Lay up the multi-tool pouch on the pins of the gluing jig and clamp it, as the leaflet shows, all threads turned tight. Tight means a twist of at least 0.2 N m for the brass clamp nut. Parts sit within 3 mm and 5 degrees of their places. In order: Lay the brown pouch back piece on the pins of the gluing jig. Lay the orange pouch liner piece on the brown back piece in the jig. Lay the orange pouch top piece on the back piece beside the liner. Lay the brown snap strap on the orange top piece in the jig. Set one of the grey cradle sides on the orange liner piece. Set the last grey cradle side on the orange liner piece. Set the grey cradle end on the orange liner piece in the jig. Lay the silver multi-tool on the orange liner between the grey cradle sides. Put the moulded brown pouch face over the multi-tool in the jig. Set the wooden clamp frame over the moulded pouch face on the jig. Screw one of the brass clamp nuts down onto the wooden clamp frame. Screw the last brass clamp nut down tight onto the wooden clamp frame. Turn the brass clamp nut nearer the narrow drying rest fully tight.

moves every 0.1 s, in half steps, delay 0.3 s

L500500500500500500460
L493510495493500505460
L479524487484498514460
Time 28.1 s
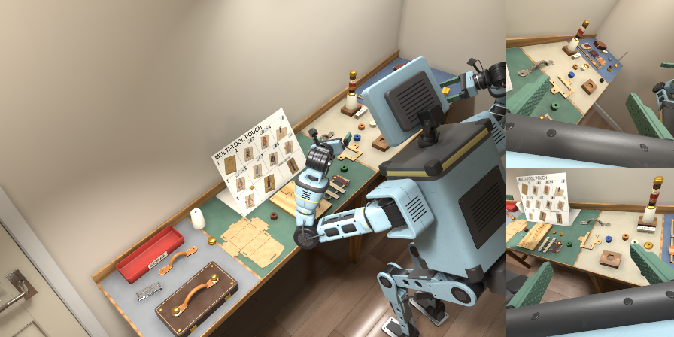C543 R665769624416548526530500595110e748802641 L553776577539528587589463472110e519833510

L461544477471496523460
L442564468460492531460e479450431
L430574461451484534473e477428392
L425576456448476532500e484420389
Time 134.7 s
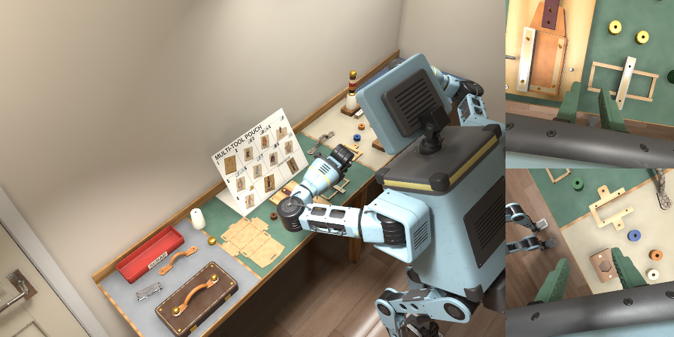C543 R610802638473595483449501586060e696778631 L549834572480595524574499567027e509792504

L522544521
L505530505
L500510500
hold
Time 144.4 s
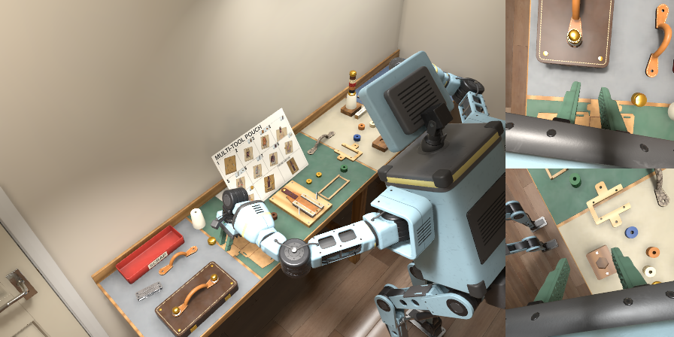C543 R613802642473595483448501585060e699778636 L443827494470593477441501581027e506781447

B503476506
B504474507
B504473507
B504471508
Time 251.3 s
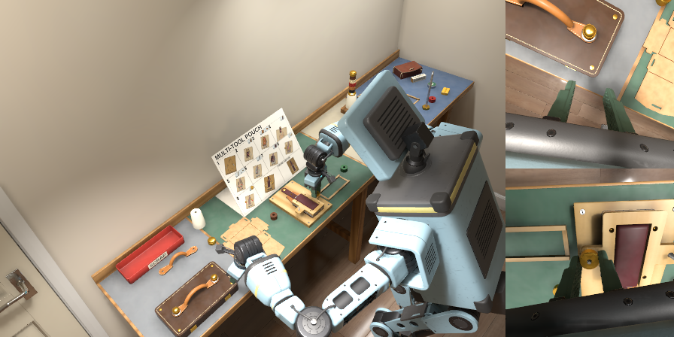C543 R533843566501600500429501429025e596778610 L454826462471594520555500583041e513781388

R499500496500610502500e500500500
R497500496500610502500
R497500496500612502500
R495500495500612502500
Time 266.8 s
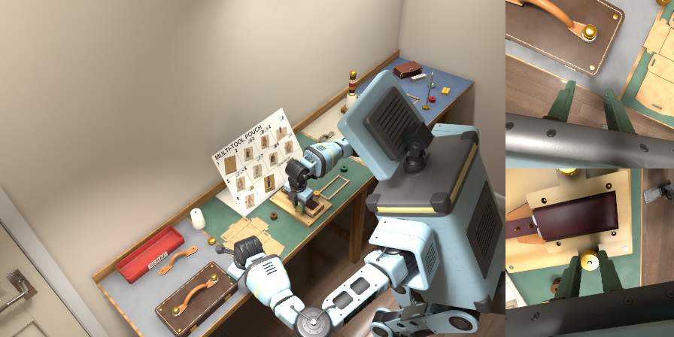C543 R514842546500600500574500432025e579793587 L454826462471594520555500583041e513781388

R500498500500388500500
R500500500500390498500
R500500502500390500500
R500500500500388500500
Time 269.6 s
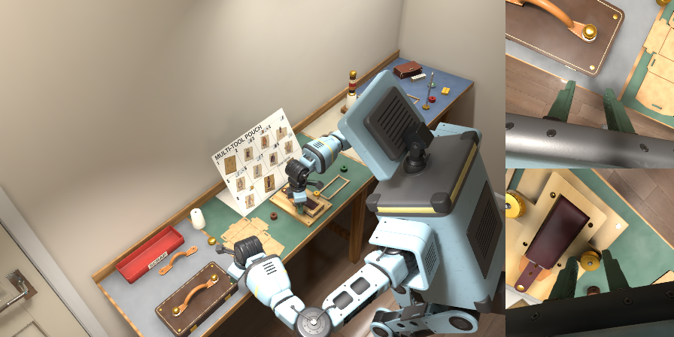C543 R514842545501600500530499405035e578782589 L454826462471594520555500583041e513781388

hold
R500500500500548500485
R500500500500594500500
R500500500500610500500
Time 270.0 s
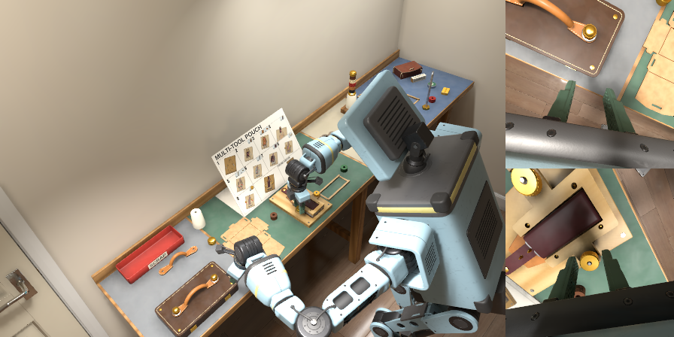C543 R514842545501600500540499409035e578782589 L454826462471594520555500583041e513781388

R500500500500612500500
R500500500500612500500
R500500502500612502494
R500500502502612502500
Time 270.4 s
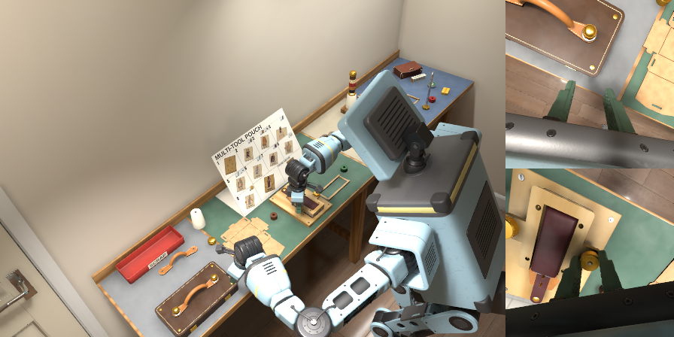C543 R514842545501600499466500406025e578783589 L454826462471594520555500583041e513781388

R500500502502612500500e500496500
R502500502500610500500
R502500502500610500500
R502500502500612500500
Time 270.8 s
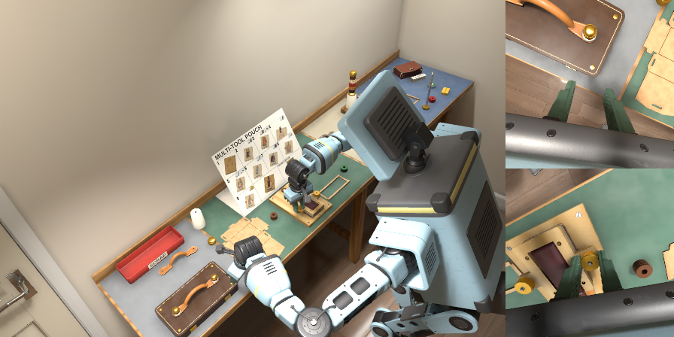C543 R514842545501600500407500462025e578783589 L454826462471594520555500583041e513781388

R502500502502612500500
R502500502502612500500
R504500502500612500500
R504500501500612500500
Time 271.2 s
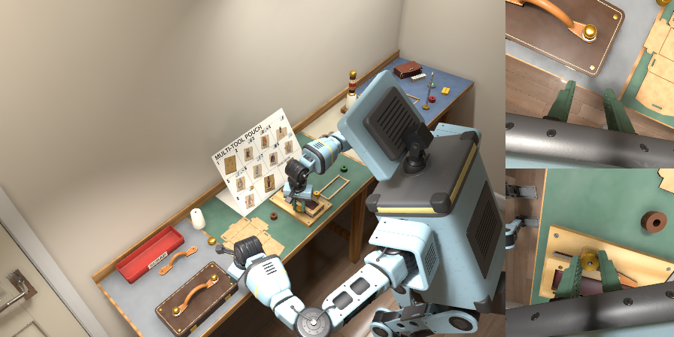C543 R514842545501600499410501543025e578784589 L454826462471594520555500583041e513781388

R504500501500612500500
R504500501502610500500
R504500501502610500500
R504500501500612500500
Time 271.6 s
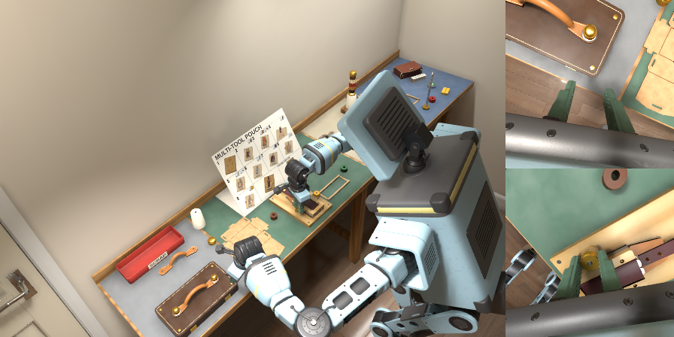C543 R514842545500600499472501596025e579786589 L454827462471594520555500583041e513781388

R504500499500612500500
R504500499500612498500
R504500499500610500500
R504500499500610500500
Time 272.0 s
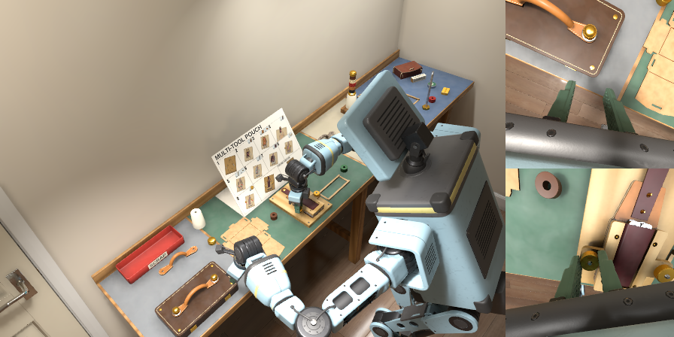C543 R514842546500600500544500590025e579787589 L454827462471594520555500583041e513781388

R504500499498612500500
R502500496498612500500
R502502496500610500500
R502502496500610500500
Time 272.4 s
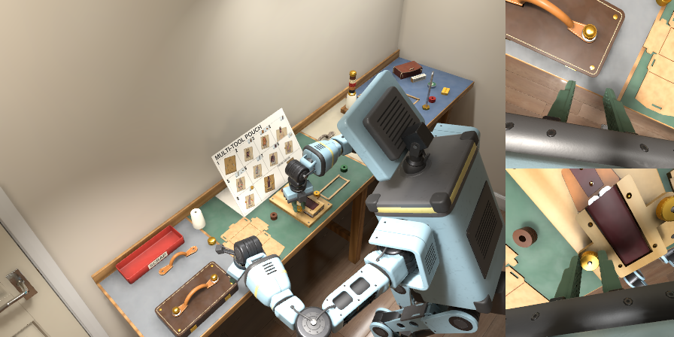C543 R514842546500600500598500517025e579789588 L454827462471594520555500583041e513781388

R502502496500604500500
R502500496500564500500
R502500496500522500500
hold
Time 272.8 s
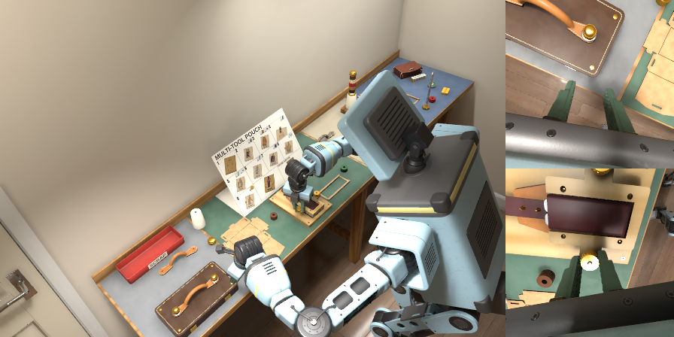C543 R514842546501600500585499448024e579791588 L454826462471594520555500583041e513781388

hold
R502500498500452500510
R502500498498406500500
R500500498498388500500
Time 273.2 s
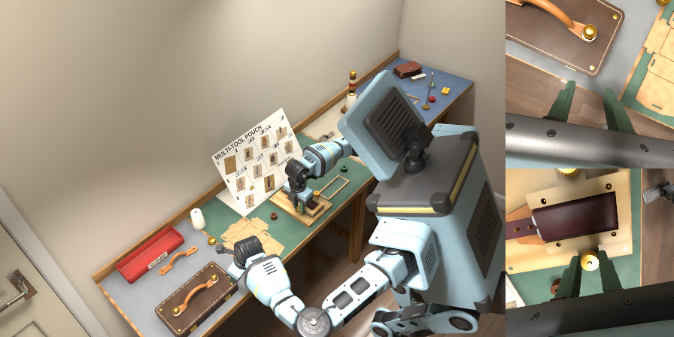C543 R514842546501600500574499432024e579792588 L454826462471594520555500583041e513781388

R500500500500388500500
R500500500500390500500
R500500500500388498500
R500500500500388500500
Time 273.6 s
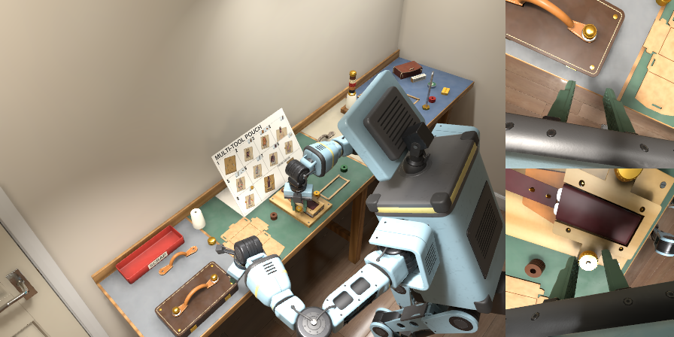C543 R514842545501600499600499502034e579790588 L454826462471594520555500583041e513781388

R498500500500390500500
R500500500500390500500
R500500500500388500500
R500500500500388498500
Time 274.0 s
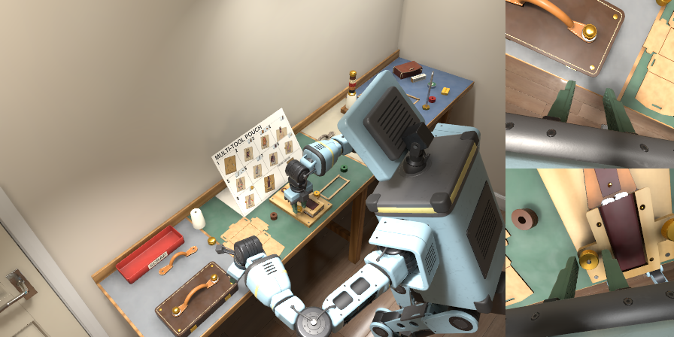C543 R514842545501600500573500568034e579789589 L454826462471594520555500583041e513781388

R500500500500388498500
R500500500498388500500
R500500500498390500500
R500500502500390500500
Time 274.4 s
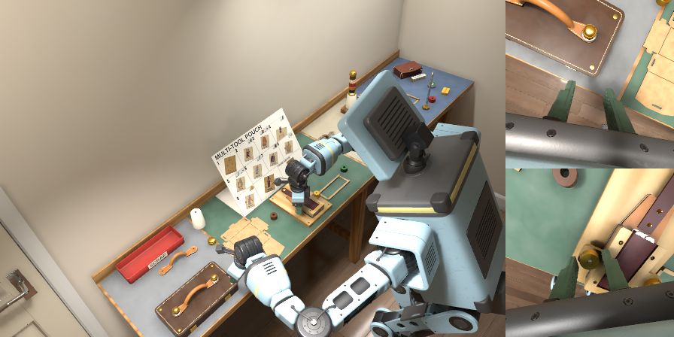C543 R514843545501600500488500599034e578786589 L454826462471594520555500583041e513781388

R500500500500388500500
R500500500500388498500
R500498500500390498500
R500498500500390500500
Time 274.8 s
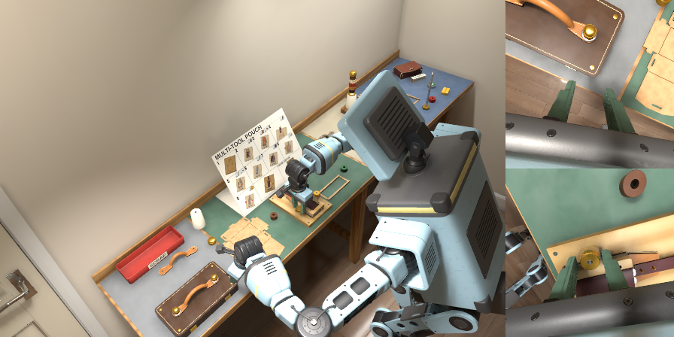C543 R514843545501600500418501557034e579785589 L454826462471594520555500583041e513781388

R500500500500388500500
R500500500500388498500
R500500500500388498500
R500500500498388500500
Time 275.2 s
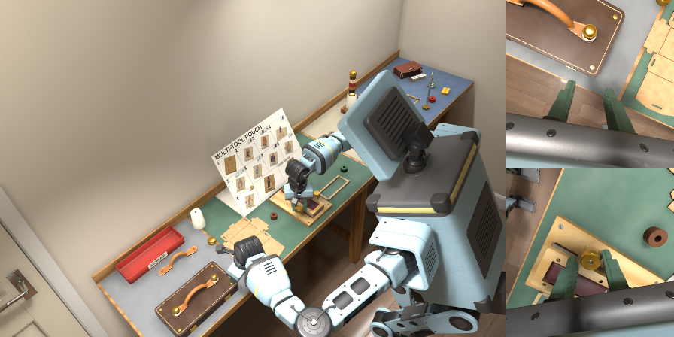C543 R514842545500600500401500488034e578784589 L454826462471594520555500583041e513781388

R500500500498390500500
R500500500500390500500
R500500500500388500500
R500500500500388498500
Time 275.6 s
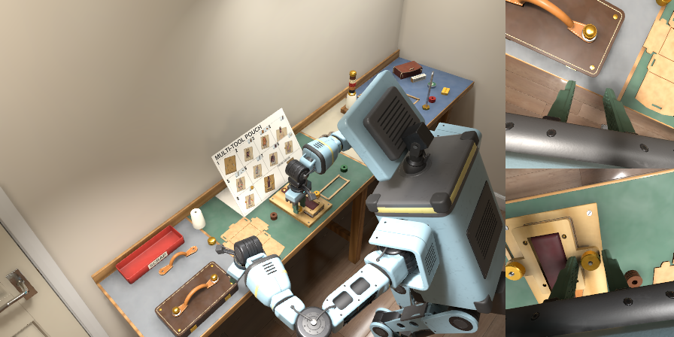C543 R514842545501600499451500413034e578783589 L454826462471594520555500583041e513781388

R500500502500396498500
R500500500500436500500
R500500500500478500500
R500500500500496500500
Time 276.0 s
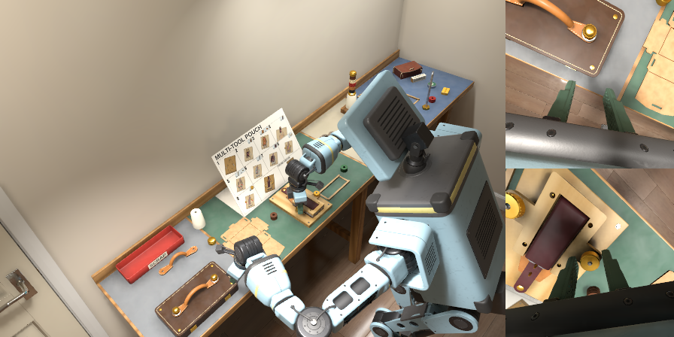C543 R514842545501600499531499405034e578782589 L454826462471594520555500583041e513781388

hold
R500500500500508500485
R500500500500548500500
R500500500500588500500
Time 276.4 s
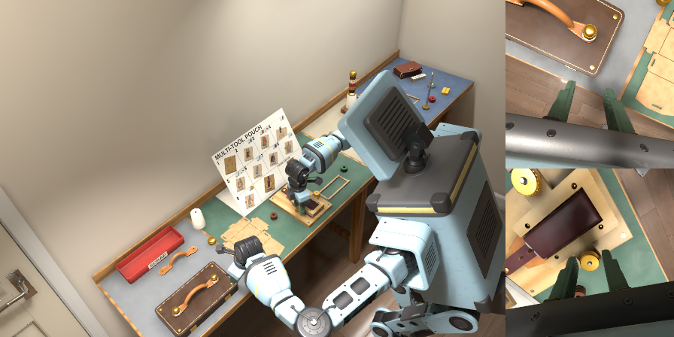C543 R514842545501600499540499408034e578782589 L454826462471594520555500583041e513781388

R500500500500608500500
R500500500502612500500
R500500500502612500494
R500500502500610502500
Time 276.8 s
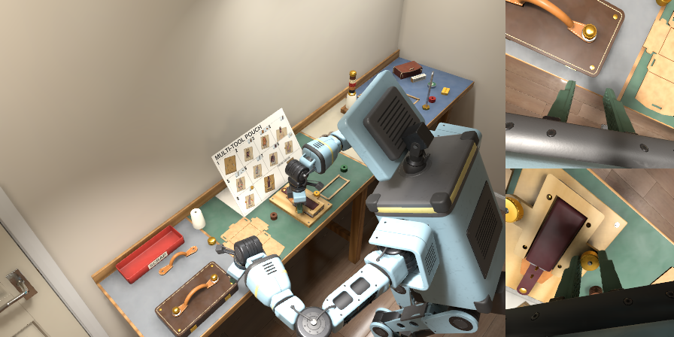C543 R514842545501600499486499401025e578782589 L454826462471594520555500583041e513781388

R500500502500610502500
R500500502500612500500e500498500
R500500502500612500500
R502500502502612500500
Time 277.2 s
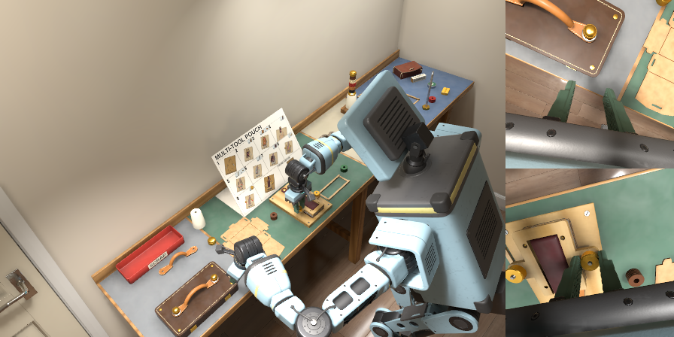C543 R514842545501600499424500435025e578783589 L454826462471594520555500583041e513781388

R502500502502612500500
R502500502502612500500
R502500502500612500500
R504502502500612500500
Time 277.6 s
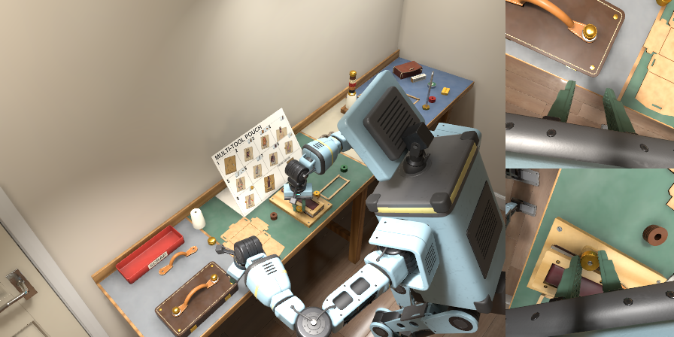C543 R514842545501600499403501524025e578784589 L454827462471594520555500583041e513781388

R504502502502612500500
R504502501502610500500
R504502501502610500500
R504502501500612500500
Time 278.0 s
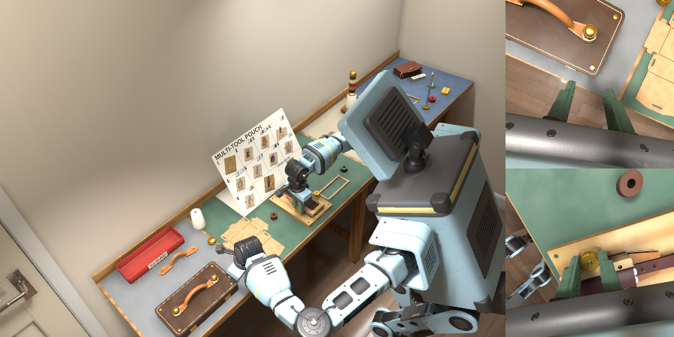C543 R514842545501600499453501588025e578785589 L454827462471594520555500583041e513781388

R504502501500612500500
R504502499500610500500
R504502499500610498500
R504502499500612500500
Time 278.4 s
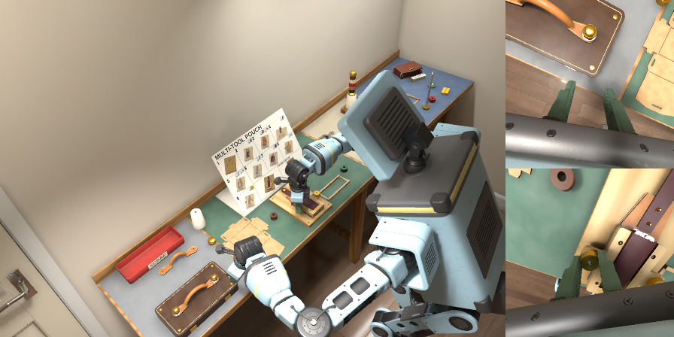C543 R514842546500600500534500594025e579787589 L454827462471594520555500583041e513781388

R504502499500612500500
R504502499498610500500
R502502496498610500500
R502502496500612500500
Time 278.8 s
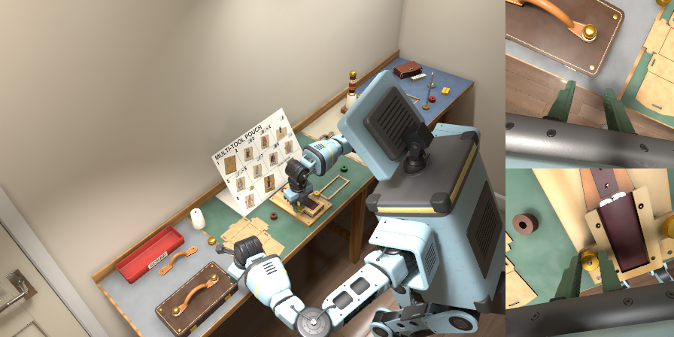C543 R514842546500600500593500538025e579789588 L454827462471594520555500583041e513781388

R502502496500612500500
R502502496500604500500
R502502496500564500500
R502502496500522500500
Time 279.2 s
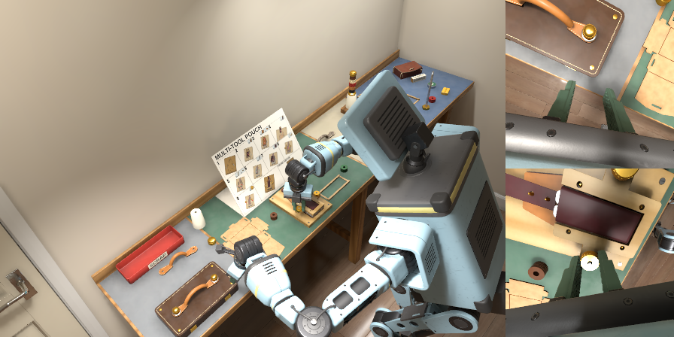C543 R514843546501600500594499466025e579791588 L454826462471594520555500583041e513781388

hold
hold
R500500500500500500500
hold
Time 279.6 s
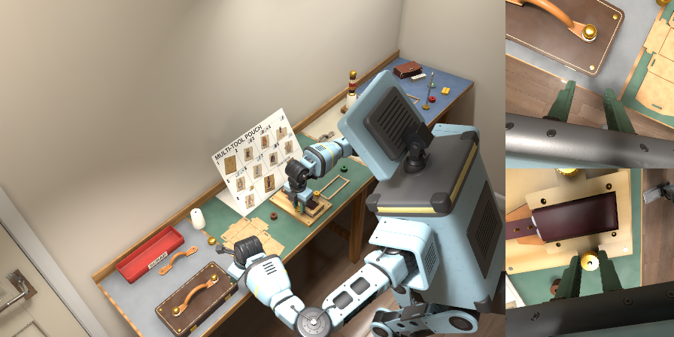C543 R514843546501600500573499432025e579792588 L454826462471594520555500583041e513781388

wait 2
R500500498500452500510
R500502498498406500500
R502500498498390500500
R500500500500388500500
R500500500500388500500
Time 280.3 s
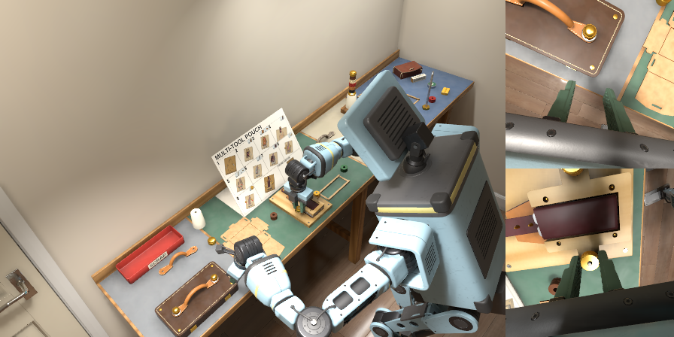C543 R514843546501600500587499451035e579792588 L454826462471594520555500583041e513781388

R500500500500388498500
R500500500500390498500
R500500500500390500500
R500500500500388500500
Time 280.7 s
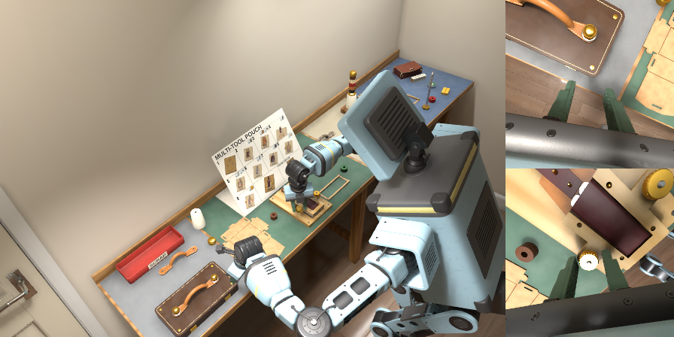C543 R514843545501600499595499533035e579789588 L454826462471594520555500583041e513781388

R500498502500388500500
R500500500500388500500
R500500500500388500500
R500500500498390498500
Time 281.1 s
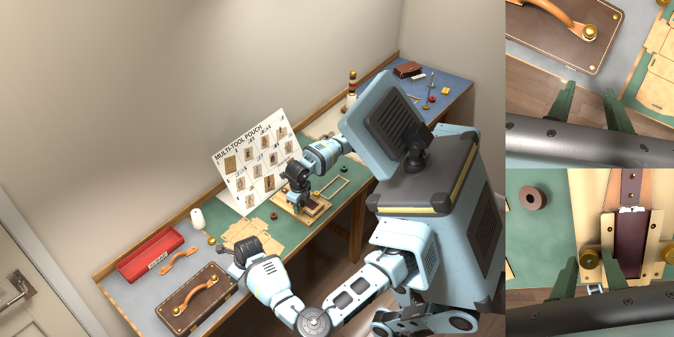C543 R514843545501600500549500587035e579788589 L454826462471594520555500583041e513781388

R500500502500390498500
R500500500500388500500
R500500500500388500500
R500500500500390498500
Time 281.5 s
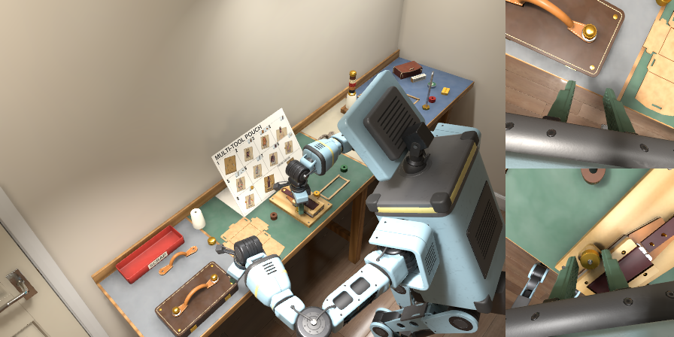C543 R514843545501600500458501591035e579785589 L454826462471594520555500583041e513781388

R500500500500390498500
R500500500498388500500
R500500500498388500500
R500500502500388498500
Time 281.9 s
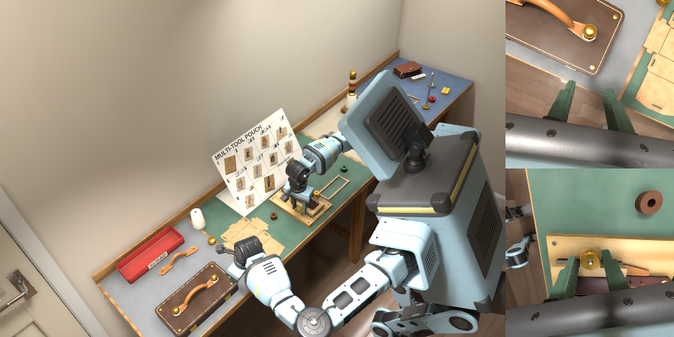C543 R514843545501600500405501530035e578784589 L454826462471594520555500583041e513781388

R500500500500388498500
R500500500500390500500
R500500500500390500500
R500500500500388500500
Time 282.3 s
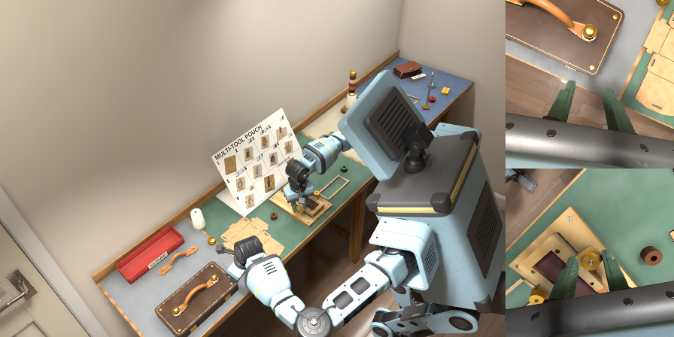C543 R514843546501600500414501448035e578783589 L454826462471594520555500583041e513781388

R498500500500388498500
R500498500500388498500
R500498500500396500500
R500500500500436500500
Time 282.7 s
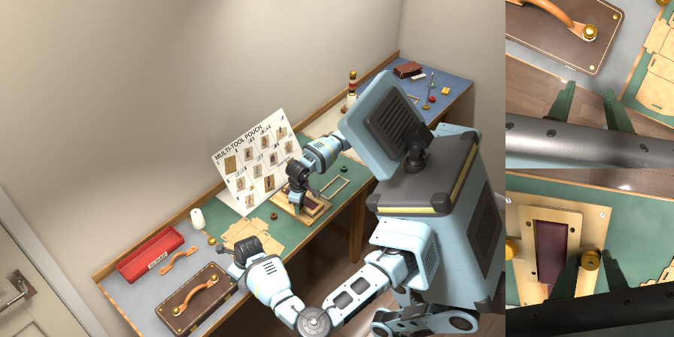C543 R514843545500600500471500404035e578782589 L454826462471594520555500583041e513781388

R500500500500478500500
R500500500
R500500500500500500500
hold
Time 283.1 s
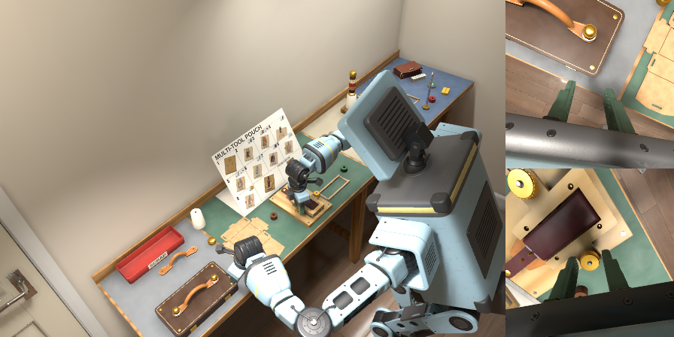C543 R514843545501600500540500408035e578782589 L454826462471594520555500583041e513781388

R500500500500508500465
R500500500500546500500
R500500500500588500500
R500500500500608500500
R500500500500612500500
